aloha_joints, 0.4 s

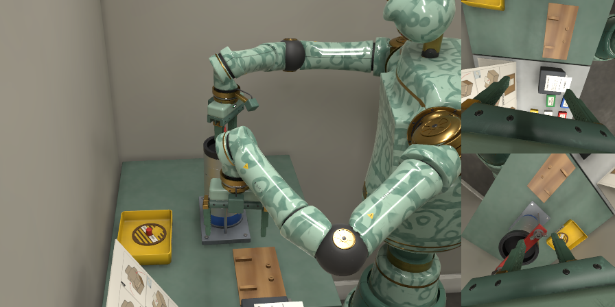R joints 91 9 -76 74 127 -128 -48, 520 -22 324, 1 0 -100, 38 92 0, 53. L joints 65 48 -52 106 127 -139 16, 463 272 269, 0 0 -100, -100 -7 0, 110. Torso joints 371. Base. Camera 372 1229 1043, 9 -85 -52, -99 -11 1
[1.140, 0.843, -0.910, 1.849, 2.221, -2.424, 0.273, 1.00, 1.596, 0.155, -1.319, 1.290, 2.222, -2.231, -0.842, 0.48, 0.371, 0.000, 0.000, 0.000]

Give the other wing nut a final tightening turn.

[1.139, 0.843, -0.909, 1.849, 2.221, -2.423, 0.272, 1.00, 1.591, 0.153, -1.313, 1.289, 2.221, -2.228, -0.854, 0.48, 0.371, 0.000, 0.000, 0.000]
